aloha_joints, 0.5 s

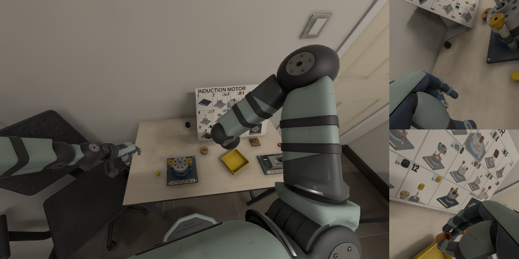R joints 132 18 30 135 68 17 62, 415 -280 110, 4 -4 -100, 62 -78 5, 8, tips 13 27 104, 20 49 106, 5 47 105, -8 36 47. L joints 139 24 6 121 -11 1 -61, 463 164 111, 0 1 -100, -67 74 1, 26, tips 13 -13 104, 13 -66 105, 5 -36 62, -8 -34 55. Torso joints 719. Base. Head -16 51. Camera 128 -21 647, 61 -18 -78, -28 -96 0
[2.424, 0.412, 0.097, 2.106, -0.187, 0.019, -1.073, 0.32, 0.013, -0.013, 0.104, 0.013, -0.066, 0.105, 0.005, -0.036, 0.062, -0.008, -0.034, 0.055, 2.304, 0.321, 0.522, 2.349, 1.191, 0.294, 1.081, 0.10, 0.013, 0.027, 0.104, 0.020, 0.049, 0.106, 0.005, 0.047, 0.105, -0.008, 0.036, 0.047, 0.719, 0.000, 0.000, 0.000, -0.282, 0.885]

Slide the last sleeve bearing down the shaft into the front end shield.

[2.424, 0.413, 0.097, 2.107, -0.187, 0.018, -1.073, 0.32, 0.013, -0.013, 0.104, 0.013, -0.066, 0.105, 0.005, -0.036, 0.062, -0.008, -0.034, 0.055, 2.367, 0.156, 0.748, 2.368, 1.157, 0.247, 0.956, 0.00, 0.014, 0.039, 0.101, 0.019, 0.042, 0.103, 0.005, 0.042, 0.102, -0.008, 0.035, 0.048, 0.719, 0.000, 0.000, 0.000, -0.282, 0.885]
